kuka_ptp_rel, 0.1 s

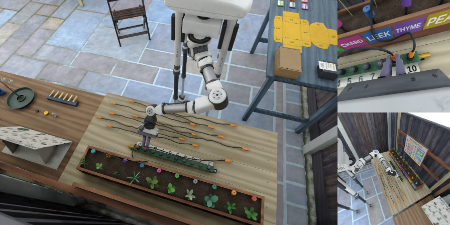R joints -34 92 109 115 -33 -70 -97, 808 -158 73, 74 -2 -67, -2 -100 1, 11. Torso joints 661. Base. Camera 1146 114 1151, -48 -16 -86, -29 96 -2

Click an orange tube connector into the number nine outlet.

PTP_REL {A1 0.00, A2 -0.22, A3 0.14, A4 -0.06, A5 0.28, A6 0.01, A7 -0.06}
GRIP(0.4)
